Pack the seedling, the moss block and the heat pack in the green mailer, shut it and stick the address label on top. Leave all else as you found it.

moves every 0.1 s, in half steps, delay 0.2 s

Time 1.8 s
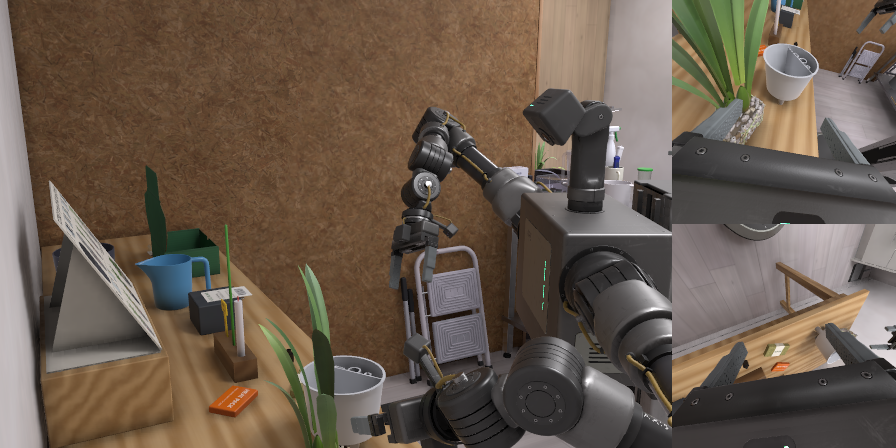C514 R540613585484584448550462423110e567540681 L521615456464547581591500541110e605605392

hold
R500498500 L500498500
R500492500e500492500 L500492500e500492500
R500482500e500482500 L500482500e500482500
R500472500e500472500 L500472500e500472500
R500466500e500466500 L502466500e500466500
R500458500e500460500 L502458500e500460500
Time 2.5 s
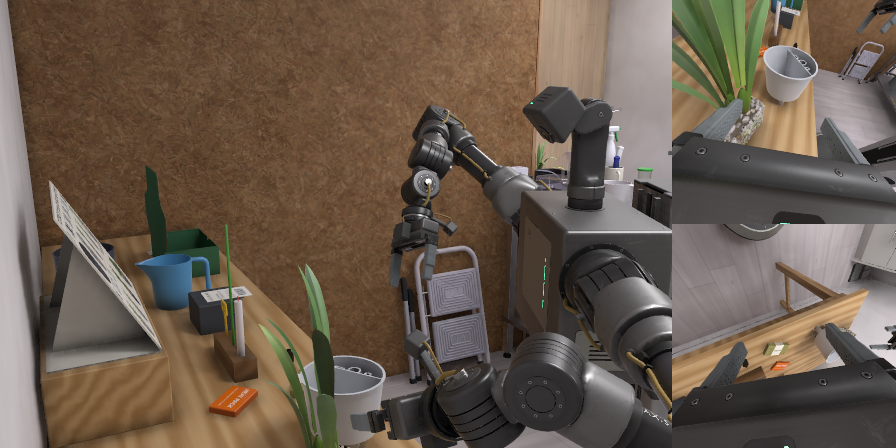C514 R540610585484584448550462423110e567536681 L521612456464547581591500541110e605601392

R502452500e502456500 L500452500e498456500
R502448500e504454500 L500448500e496454500
R500450500e504454500 L500452500e498454500
R500458500e502458500 L500456502e500458500
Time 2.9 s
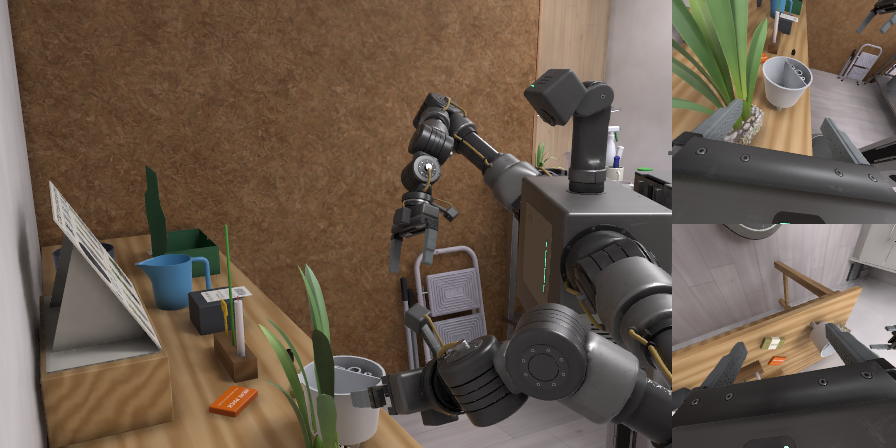C514 R540600585484584448550462423110e568527681 L521603456464547581591500541110e605592392

R500464500e498462500 L500462502e500462500
R500462500e498460500 L500462500e500460500
R500458500e500458500 L500458500e500458500
R500460500e500460500 L500460500e500460500
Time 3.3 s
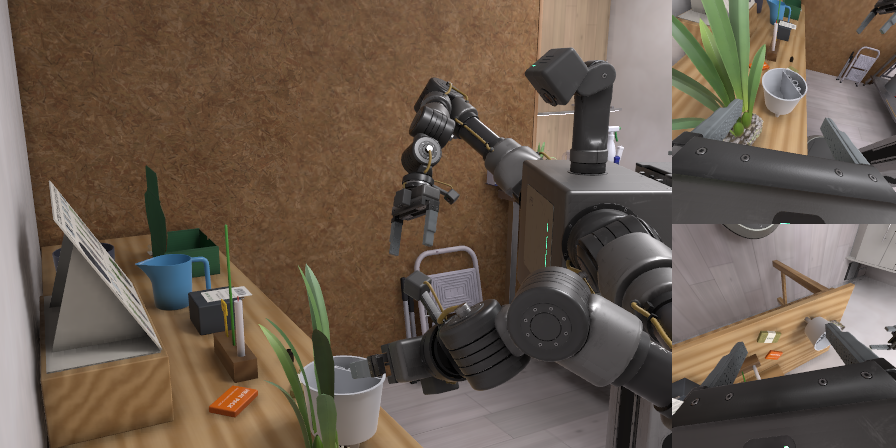C514 R540591585484584448550462423110e568518681 L521593456464547581591500540110e605583392

R500460500e500462500 L500462500e500462500
R500462500e500462500 L500462500e500462500
R500462500e500462500 L500462500e500462500
R500462500e500460500 L500460500e500460500
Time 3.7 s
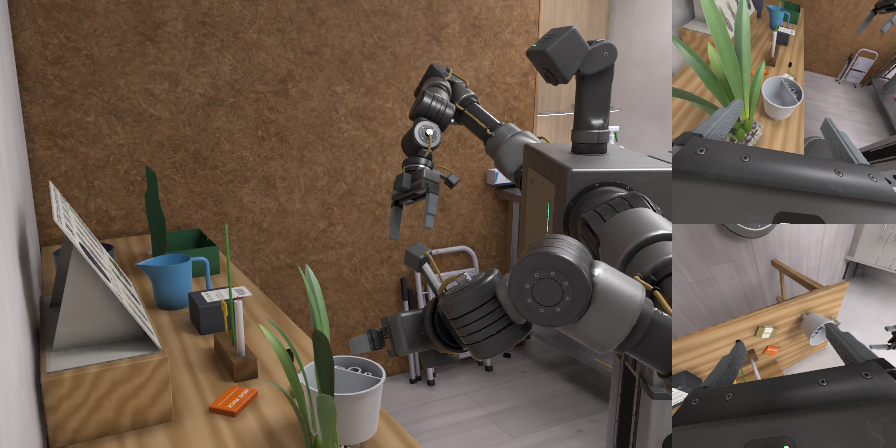C514 R540582585484584448551462423110e568510681 L521585456464547581591500541110e605575392

R500462502e500462500 L502462500e500462500
R500462500e500462500 L502462500e500462500
R500462500e500464500 L500462500e500462500
R500462500e500462500 L500462500e500462500
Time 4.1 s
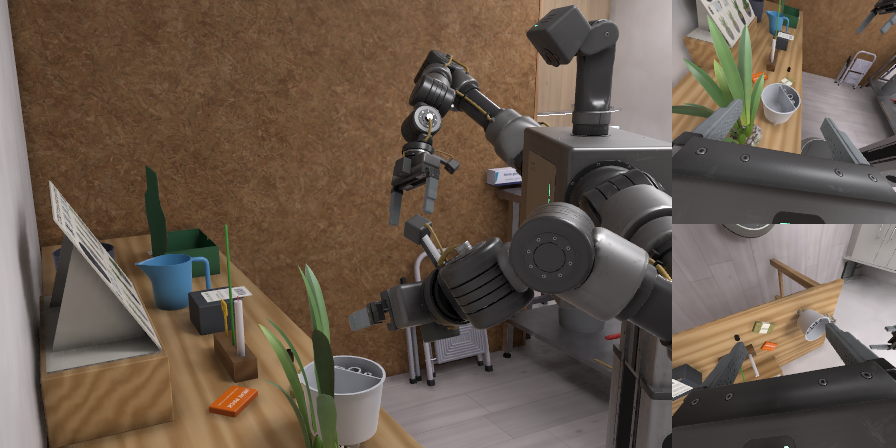C514 R540574585484584448550462423110e568501681 L521576456464547581591500540110e605566392

R500462500e500460500 L500462500e500462500
R502462500e498462500 L500462502e500462500
R502460500e500462500 L500460500e500460500
R500462500e500462500 L500462500e500462500
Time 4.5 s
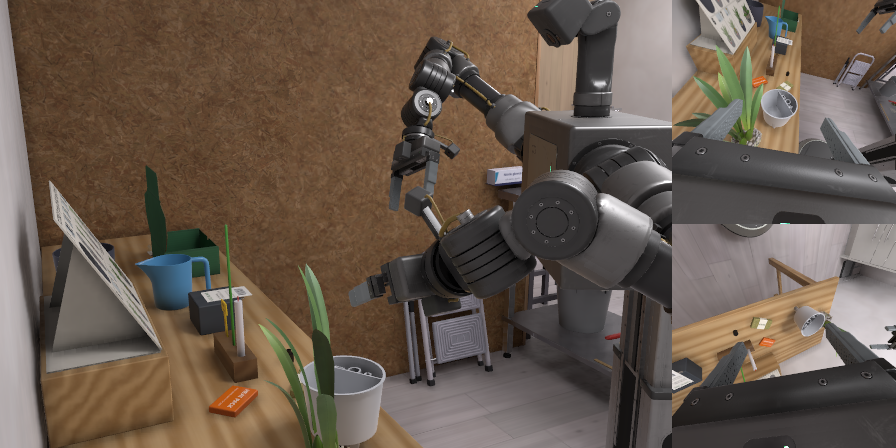C514 R540566585484584448550462423110e568493681 L521568456464547581591500541110e605558392

R500462500e500462500 L500462500e500462500
R500462500e500462500 L500462500e500462500
R500462502e500462500 L500462500e500462500
R500460502e500460500 L502460500e500460500
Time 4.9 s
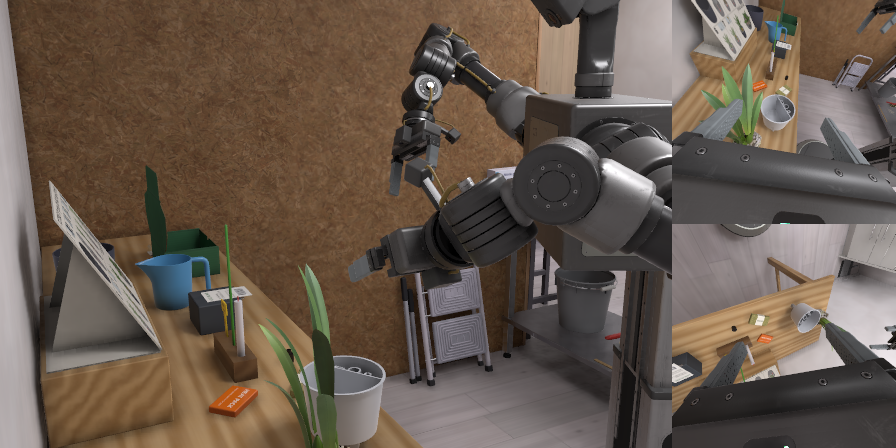C514 R540558585484584448550462423110e568485681 L521560456464547581591500541110e605550392

R500460500e498460500 L502458500e500460500
R500460500e498460500 L500460502e500460500
R500460500e498458500 L500460502e500458500
R500464500e496460500 L500464500e502458500
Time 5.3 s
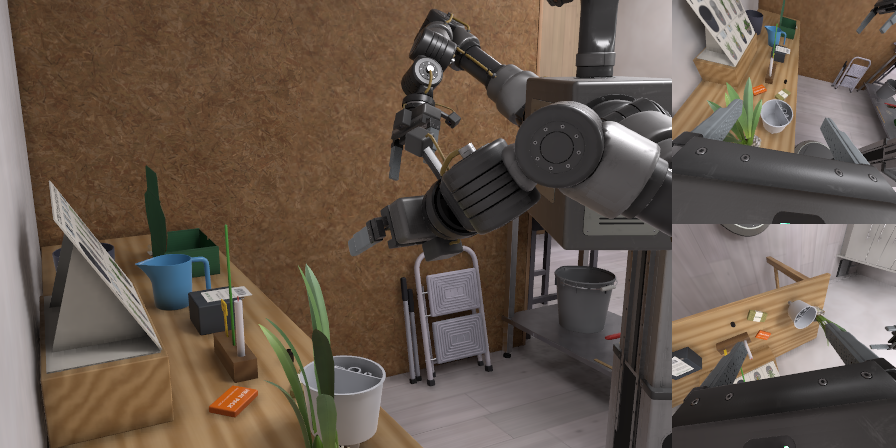C514 R540549585484584448550462423110e568476681 L521551456464547581591500541110e605541392

R500472500e494464499 L500470500e504462500
R500478500e496474500 L500480500e502474500
R500488500e500486500 L500488500
hold
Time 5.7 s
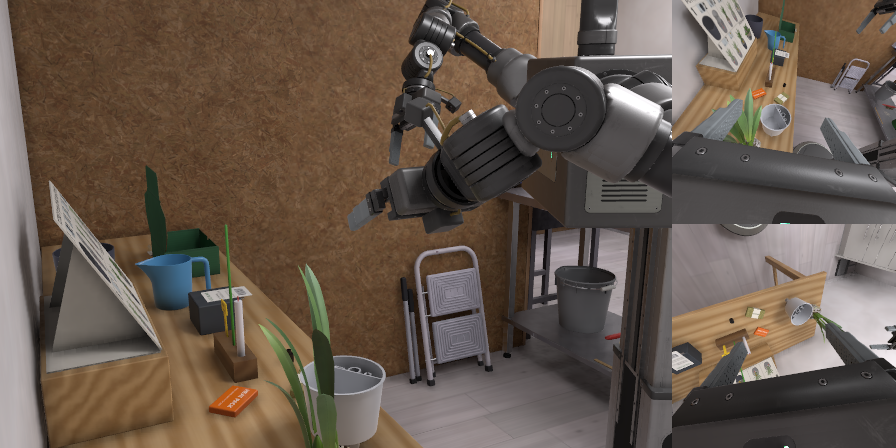C514 R540542585484584448551462423110e567469681 L521544456464547581591500541110e605533392

R500498500
hold
hold
hold
R500500502
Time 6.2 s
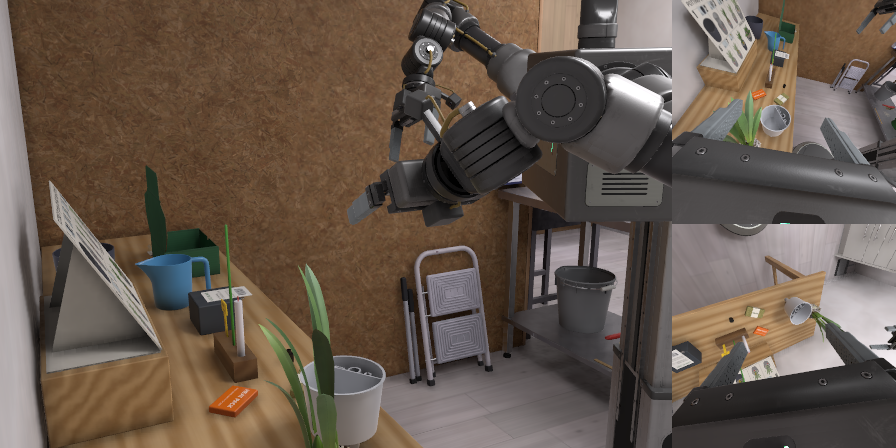C514 R540541585484584448550462423110e567468681 L521543456464547581591500541110e605533392

R492504501500502502500
R481512504e487520505
R473522507500504504500e479536508
R463532512499506506500e477546512
R456542518499508506500e475556512
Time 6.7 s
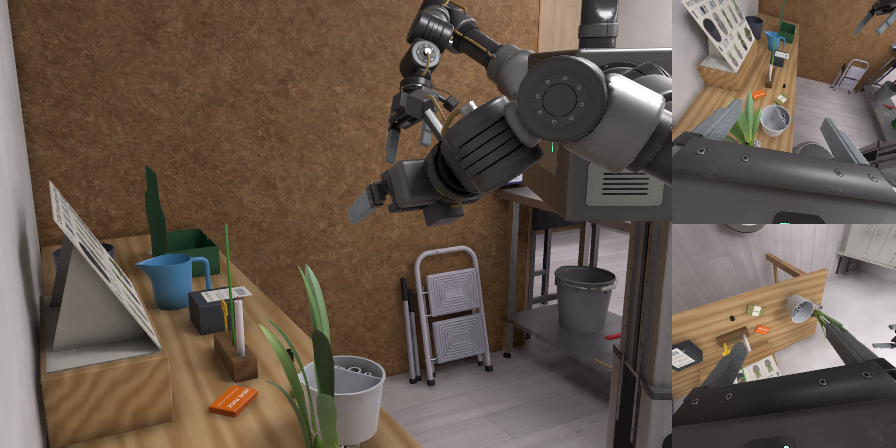C514 R537544586481583448550462422110e565472681 L521543456464547581591500541110e605533392

R451550523501508506500e475566514
R449562529503510508500e475576514
R450572537507512509500e478582516
R455580546509512507500e485584513
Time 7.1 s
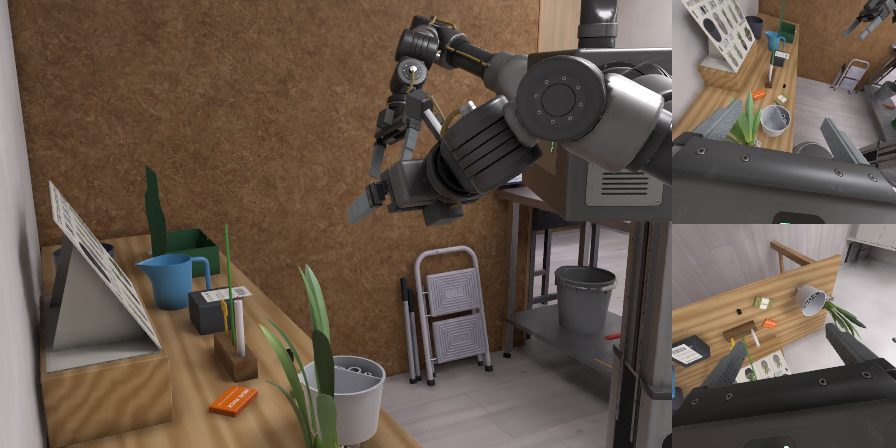C514 R526555591474583450547465419110e559486684 L521543456464547581591500541110e605533392

R460590554514512505500e490594517
R470594561518512506500e495594514
R479596566520510504500e505584515
R489598569522510502500e511582513 Le498504500
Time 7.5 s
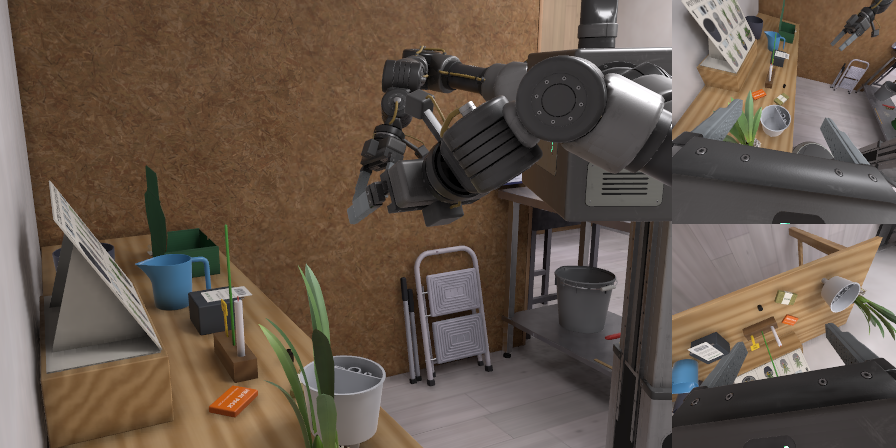C514 R518573602467586460541475412110e557505688 L521543456464547581591500541110e605533392

R499592568522508502500e515580514
R508584565522506500500e517568512
R514574560520504498500e517556508
R515562552518502498500e517550508
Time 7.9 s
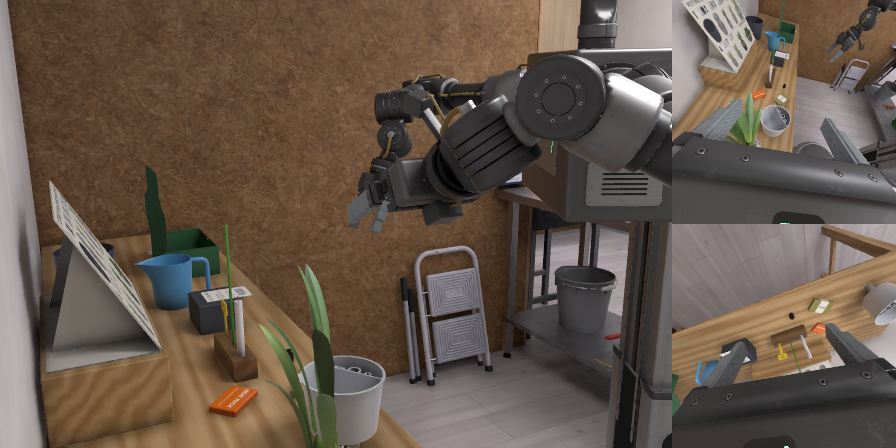C514 R517593616465590476536489407110e560522690 L521543456464547581591500541110e605533392

R514548542514500497500e516536506
R511534529510500499500e512524503
R509518515506502499500e504514500
R505508507
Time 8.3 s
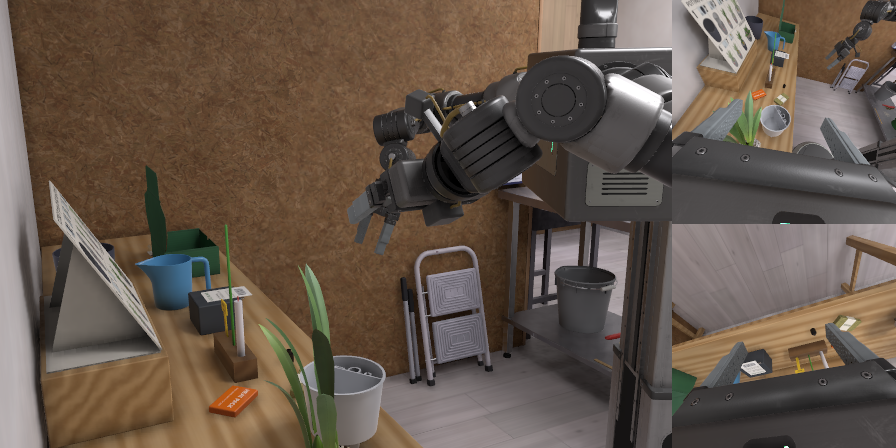C514 R520604625466593486536499407110e563530691 L521543456464547581591500541110e605533392

R500500502502500500500
hold
hold
hold
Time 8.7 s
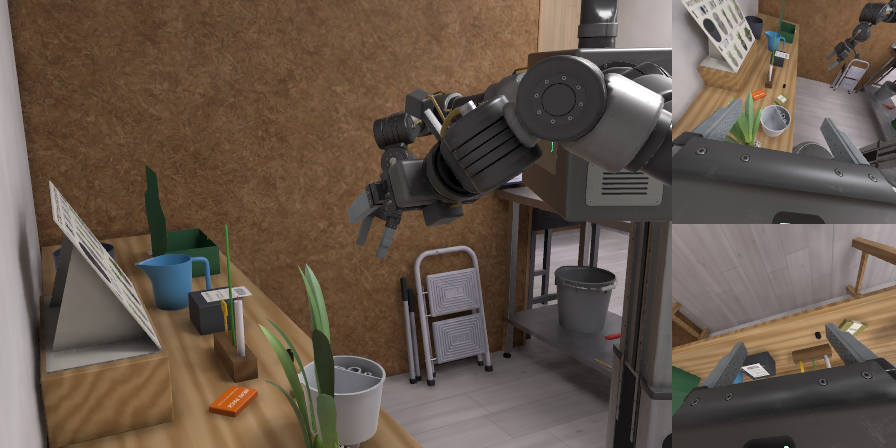C514 R520605626466593488535500406110e563531691 L521543456464547581591500541110e605533392

B500500495
B500500487
B500500476
R502500502 B500500467
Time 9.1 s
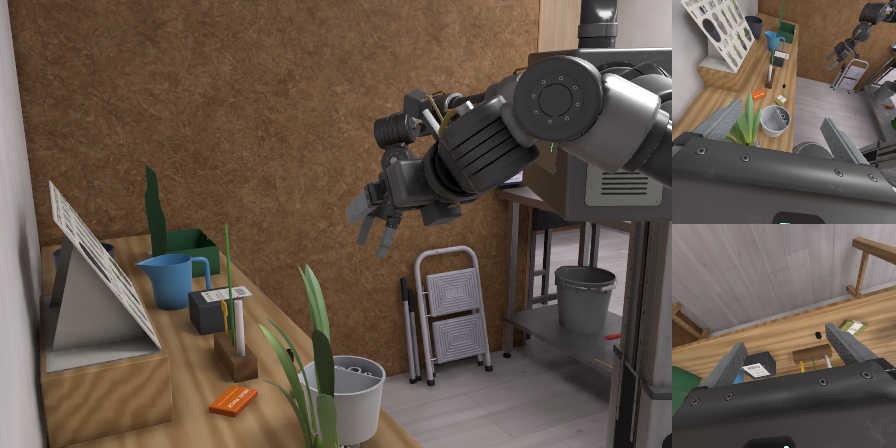C514 R522605628466593488534500406110e566531692 L519543458465547581592500539110e602533393

L498500504 B500500458
B500500450
B500500442
L500498502 B500500436
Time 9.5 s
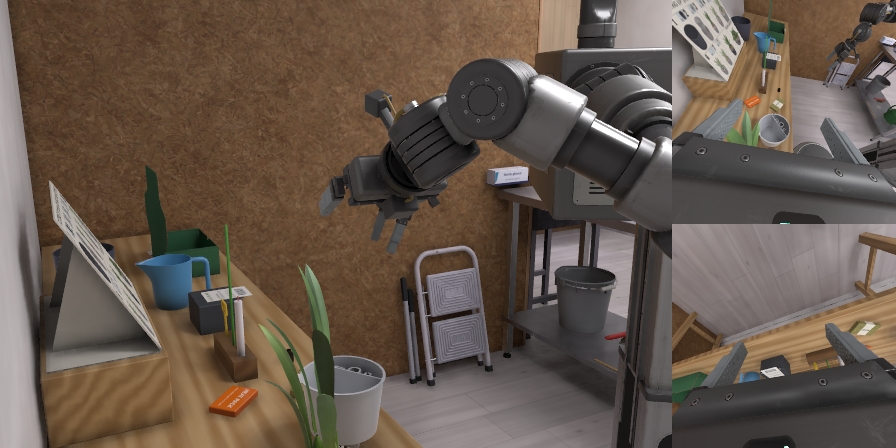C514 R532605640465593492522500402110e583531699 L509543472475547585596500528110e584533397

R502500502 B500500431
B500500426
B500500422
B500500420
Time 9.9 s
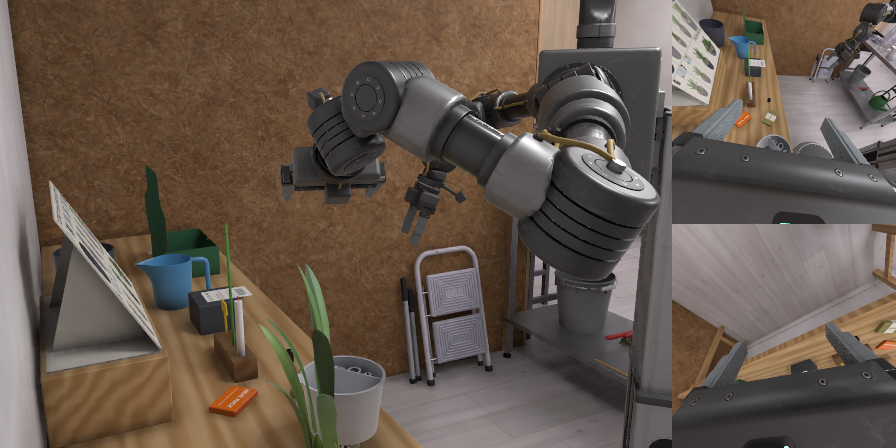C514 R553605658464593500502500400110e615531705 L496543498493547588600500508110e554533409

B500500419
B500500417
B500500420
B500500421
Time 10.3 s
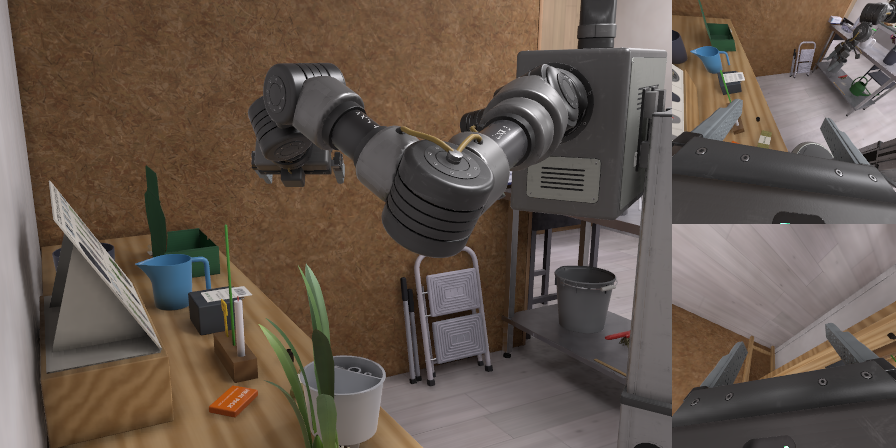C514 R582605674465593508478500403110e654531704 L488543532515547587599500483110e522533432

B500500425
B500500429
B500500435
B500500440
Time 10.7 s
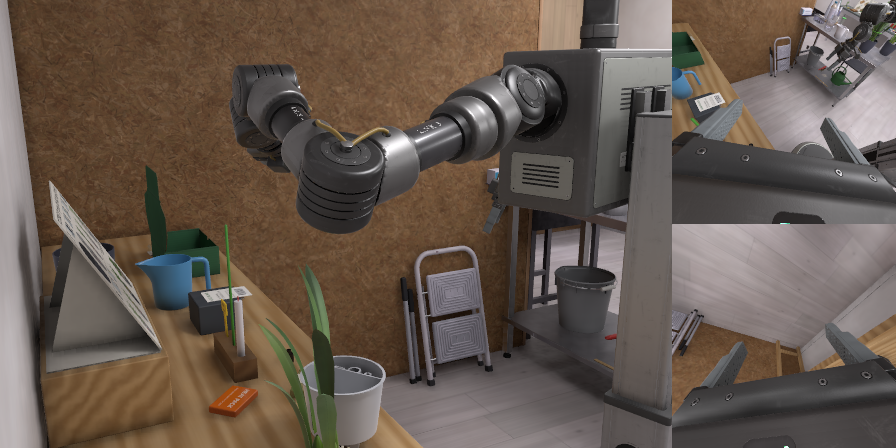C514 R611605681468593516456500410110e688531695 L488543565534547581592500461110e499533459

B500500448
B500500456
R499500499 L500500497 B500500465
B500500474
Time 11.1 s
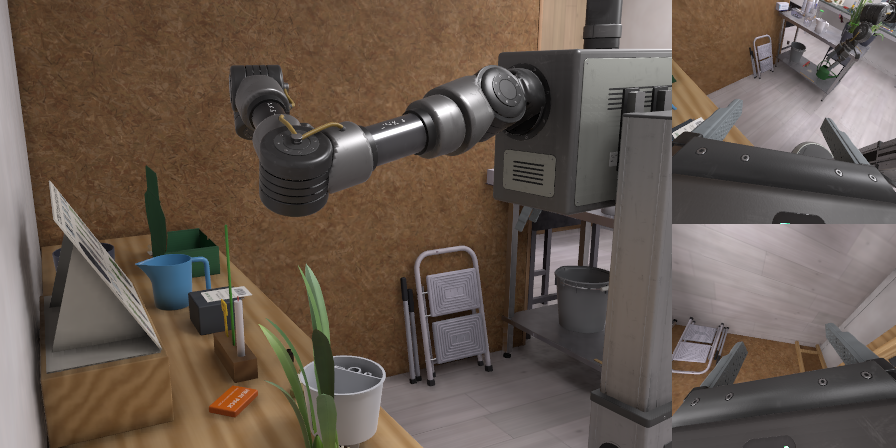C514 R633605683471593521442500418110e711531683 L492543588547547575585500447110e486533482

B500500484
R497498500 L498500496 B500500493
B503500498
B508500500
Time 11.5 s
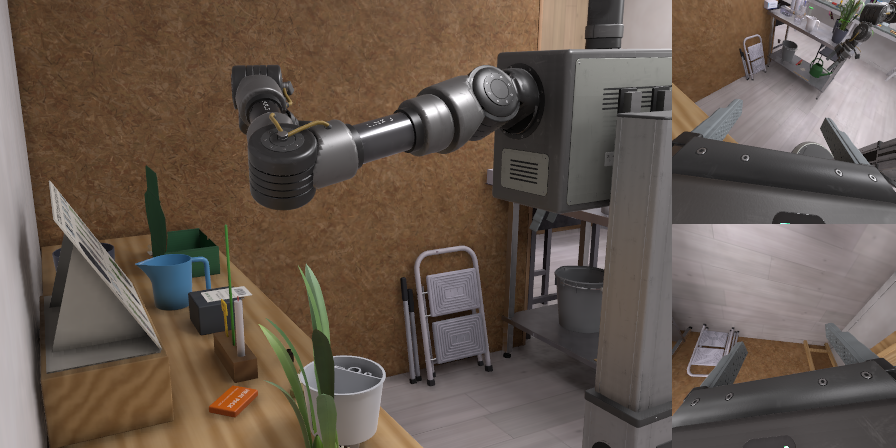C514 R640605682472593522438500422110e718531679 L495543595551547572582500442110e483533490

B514500501
B520500501
B526500500
B532500500
